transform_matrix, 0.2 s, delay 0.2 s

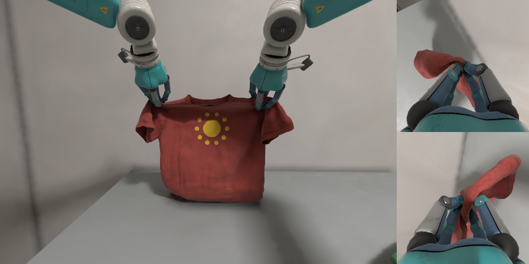R 687 -143 326, 73 -4 -69, -56 53 -63, 0, tips 0 -3 122, 10 0 126, 0 9 127, -6 0 124. L 685 147 334, 73 3 -68, 66 21 72, 1, tips 0 6 124, 6 0 128, 0 -8 125, -9 0 125. Base. Head 3 8. Camera 170 5 317, 99 5 -14, 5 -100 0
right matrix: -0.391 -0.564 0.727 0.687 -0.845 0.533 -0.041 -0.143 -0.365 -0.630 -0.685 0.326; gripper: 0.000; thumb: 0.000 -0.003 0.122; index: 0.010 0.000 0.126; middle: 0.000 0.009 0.127; ring: -0.006 0.000 0.124
left matrix: -0.160 0.659 0.735 0.685 0.978 0.209 0.026 0.147 -0.136 0.723 -0.678 0.334; gripper: 0.001; thumb: 0.000 0.006 0.124; index: 0.006 0.000 0.128; middle: 0.000 -0.008 0.125; ring: -0.009 0.000 0.125
base: 0.000 0.000 0.000
head: 0.052 0.140

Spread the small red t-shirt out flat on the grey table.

right matrix: -0.428 -0.630 0.648 0.638 -0.845 0.534 -0.038 -0.144 -0.322 -0.564 -0.761 0.294; thumb: 0.000 0.025 0.100; index: -0.033 0.000 0.085; middle: 0.000 -0.036 0.083; ring: 0.033 0.000 0.086
left matrix: -0.181 0.729 0.660 0.636 0.977 0.211 0.034 0.147 -0.114 0.651 -0.751 0.303; gripper: 0.000; thumb: 0.000 -0.024 0.099; index: -0.042 0.000 0.084; middle: 0.000 0.032 0.086; ring: 0.031 0.000 0.085
head: 0.052 0.142
